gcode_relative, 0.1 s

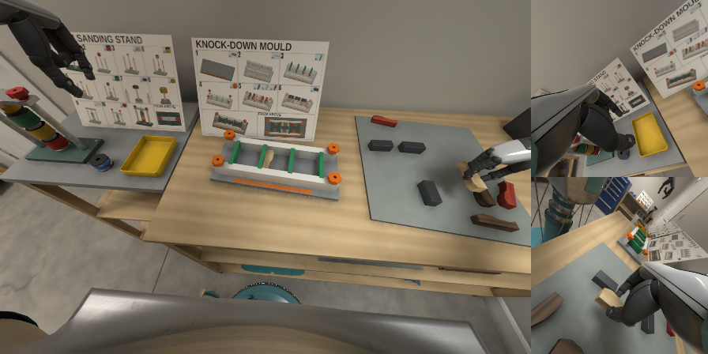R 463 -520 912, 0 -1 -100, 12 99 -1, 11, tips 15 27 124, 15 62 125, 6 44 65. L 466 362 1125, 1 0 -100, -97 -25 -1, 26, tips 15 -18 124, 15 -76 125, 6 -43 74. Base. Camera 164 5 1290, 57 4 -82, 7 -100 0

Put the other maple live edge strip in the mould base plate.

T1 G91 G1 X2.6 Y21.1 Z6.0 A0.0 B0.0 C0.0 S0.0
T2 G91 G1 X0.0 Y0.0 Z0.0 A0.0 B0.0 C0.0 S26.0
